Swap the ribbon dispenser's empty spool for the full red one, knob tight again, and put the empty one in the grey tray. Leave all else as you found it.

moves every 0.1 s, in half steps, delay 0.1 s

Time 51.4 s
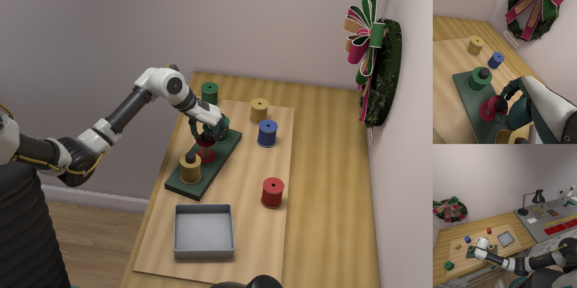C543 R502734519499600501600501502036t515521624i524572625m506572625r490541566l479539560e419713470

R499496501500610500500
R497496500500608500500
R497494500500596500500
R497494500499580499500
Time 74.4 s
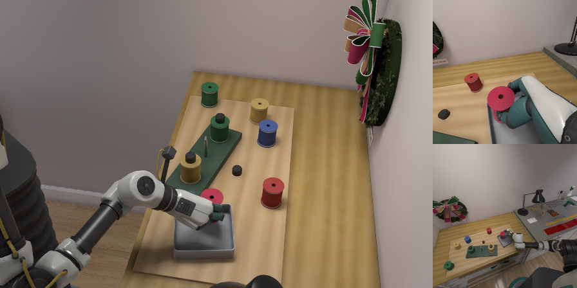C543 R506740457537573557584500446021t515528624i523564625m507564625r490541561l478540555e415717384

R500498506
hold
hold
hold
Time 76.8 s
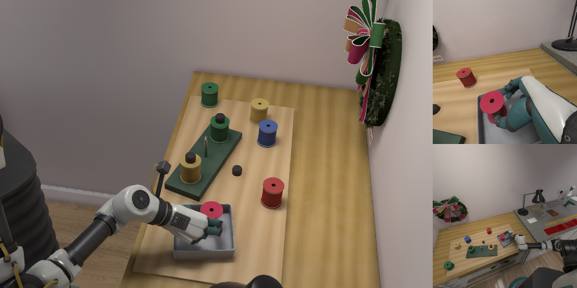C543 R503747452537573557584500446047t515516625i523578625m507578625r490540565l479539559e411714378

R560432526501476499500
R586454542500468500500
R604478547500464500500
R606490547501462499500
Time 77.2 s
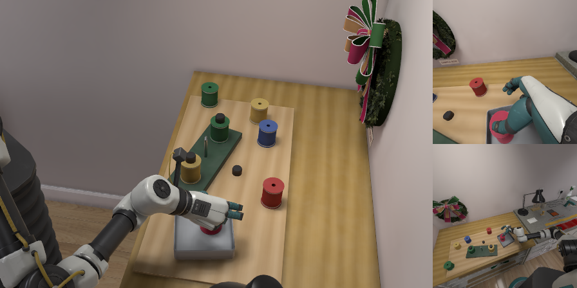C543 R515734456526572564592500461071t515504625i523590625m507590625r490540566l479539559e430698369

R601502545501464499500
R596510543501466499500
R591518541501468499500
R586526539501468499500
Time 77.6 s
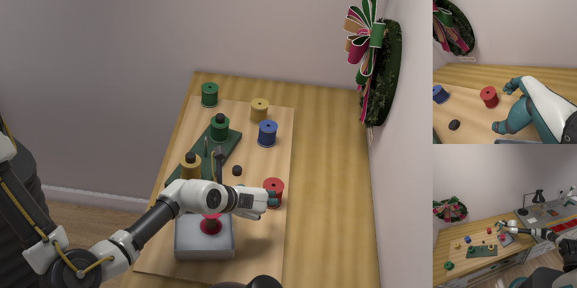C543 R535735464510572569599501485071t515504625i523590625m507590625r490540566l479539559e439704383

R575526537501472499500
R552522529501480499500
R529516519501488499500
R510508510
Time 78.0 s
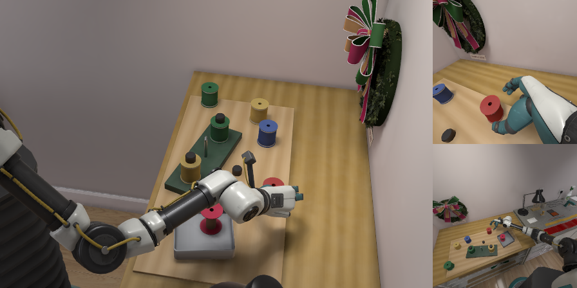C543 R548740470498571571600500502072t515504625i523590625m507590625r490540566l479539559e448706402

hold
R496496502499500499500
hold
hold
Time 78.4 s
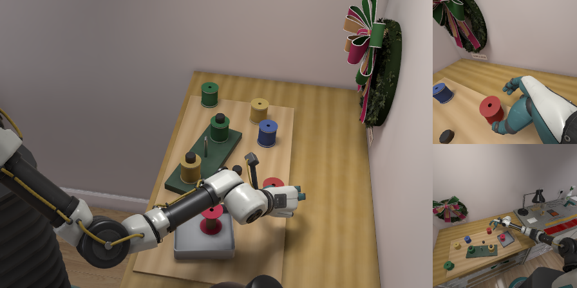C543 R549741471498571571600500504072t515504625i523590625m507590625r490540566l479539559e450706405

hold
hold
R496496499
R494494497
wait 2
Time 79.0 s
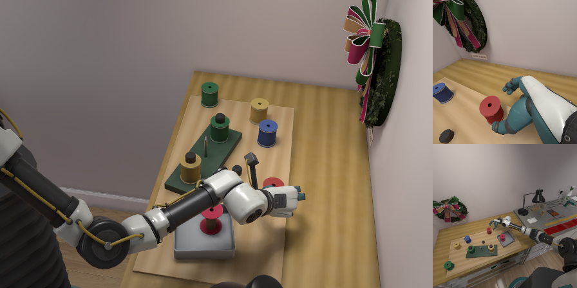C543 R549741471498571571600500504072t515504625i523590625m507590625r490540566l479539559e449706405

hold
R496502507
R496510516
R495518526
R495522531
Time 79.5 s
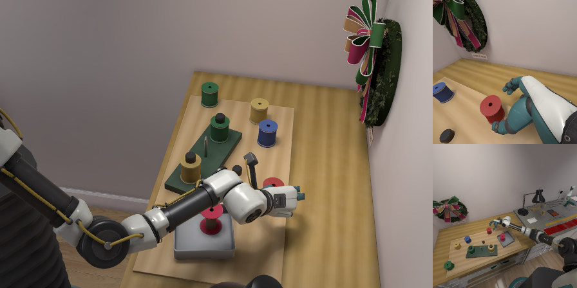C543 R549742472498571571600500504072t515504625i523590625m507590625r490540566l479539559e449706406

R497524533
R495524531
R495520528
R495514520t500505500i500493500m500494500
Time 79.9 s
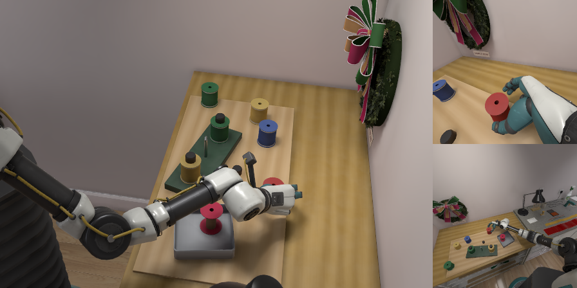C543 R548747478498571571600500504072t515504625i523590625m507590625r490540566l479539559e449709414

R496506510t500511500i500487500m500488500
R497500503500502500500t500511500i500488500m500488500
Rt500509500i500495500m500495500
R497494500500500500500t500501500i500499500m499499500
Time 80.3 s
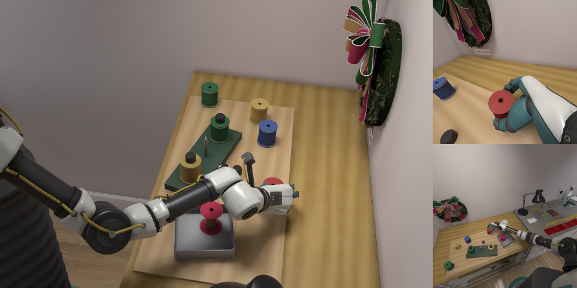C543 R548750481498571571600500504055t515511625i523581625m507582626r490540566l479539559e449710417

Rt501508499i500497500m499497499r500500498l500500499
Rt501514498i500494499m500493498r500500497l500500497
Rt501515498i499493499m500492498r500500497
Rt501516498i499490499m500490498r500500497l501501497
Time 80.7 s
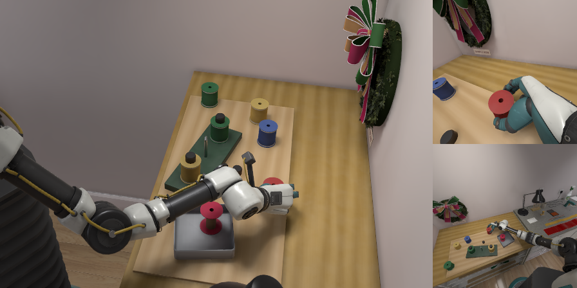C543 R548750481498571571600500503053t515512624i524579625m506580625r490540565l479539558e449710417

Rr500500497
R497490500t501517498r500500497l501501498
R497478500r500500497l500500498
R490458505500498500500
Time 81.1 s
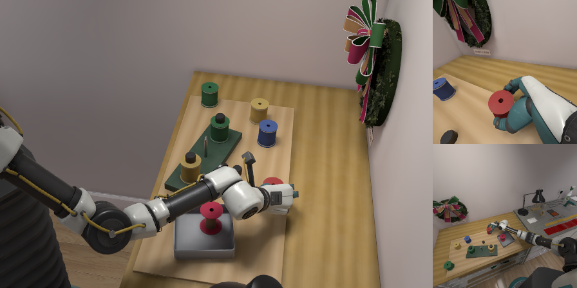C543 R548749481498571571600500503051t515512624i523578625m506579625r490540561l479540555e449710417

R481436512500492500500r500501497l500500498
R468420522500484500500
R459412533500478500500
R449414543500474500500t500517498r499501499l500501499
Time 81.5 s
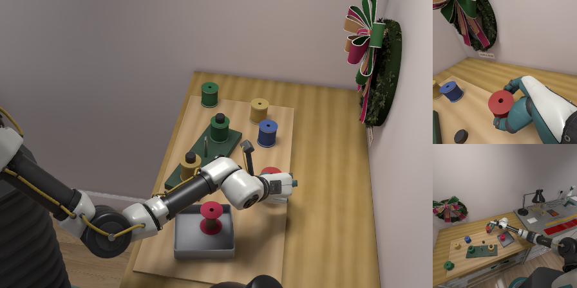C543 R545739483494571571600500508051t515512624i523578625m506579625r491541557l479540552e449708413

R444420549500472500500
R435432555500470500500
R428446559500470500500t501517498r500501499l500501499
R423464565500470500500
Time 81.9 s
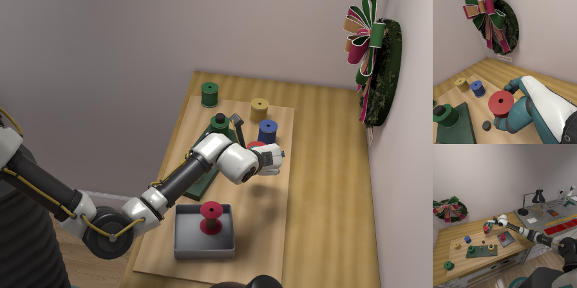C543 R534724492482571568597500526051t514512624i523578625m506579625r490542557l478541551e451707412

R420478568500472500500
R417488568500472500500
R416494569500472500500
R419496566500474500500
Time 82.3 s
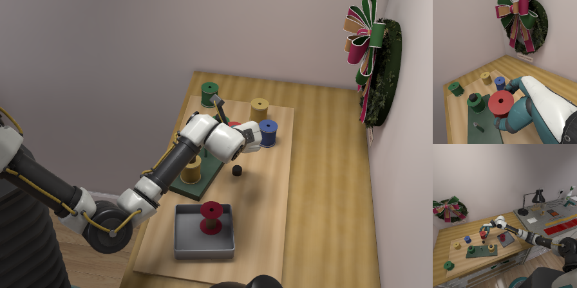C543 R519720505469571563590500544051t514512624i523578625m506579625r490542556l478542551e448710418

R426498562500476500500
R442504547501482501500
R464512530501488501500
R485514510
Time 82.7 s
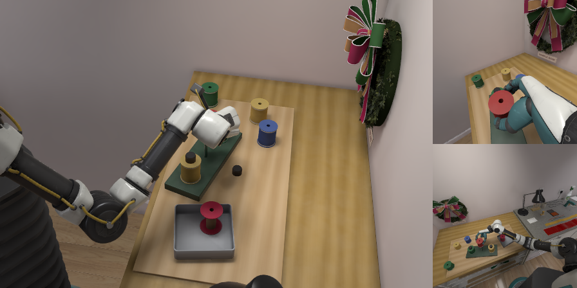C543 R504720517459571557581500558051t514512624i523578625m506579625r490542556l478542551e444714428

hold
hold
R497496500
hold
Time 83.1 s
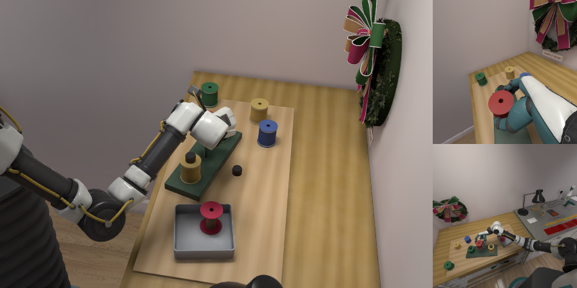C543 R503722518457571557580500560051t514512624i523578625m506579625r490542556l478542551e443715429

hold
R502498504495500506500
R506502508488500513500
R509508511485500516500
R507516510486500515500
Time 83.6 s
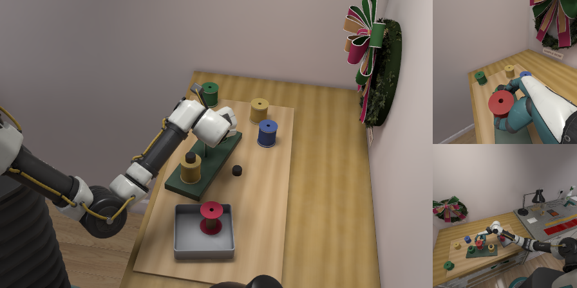C543 R503722519456571555580503560051t514512624i523578625m506579625r490542556l478542551e444714432

R503518506490500510500
R500516503
R497510500499500499500
R496504499
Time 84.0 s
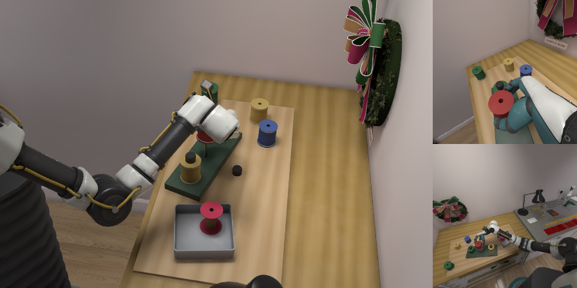C543 R504727520449570549579516559051t514512624i523578625m506579625r490542556l478542551e445712437

R494500497
R493498496501500499500
R488498495505500494500
R487496493508500488500
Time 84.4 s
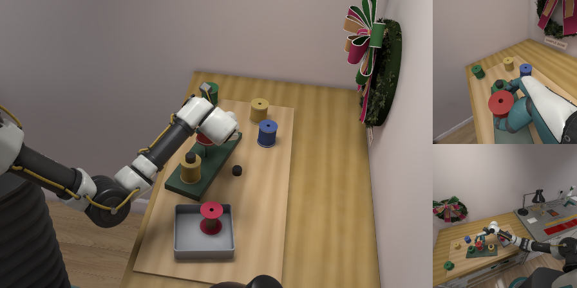C543 R504728520450571549579515559051t514512624i523578625m506579625r490542556l478542551e445712437

R487498493511500485500
R491498495509500487500
R494500497508500488500
R496500499507500493500
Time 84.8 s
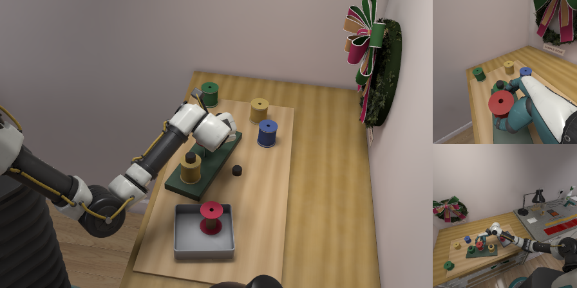C543 R503728519456572554580504560051t513512624i524578625m506579625r490542556l478542551e442715432

R497498500504500496500
R497498500
hold
hold
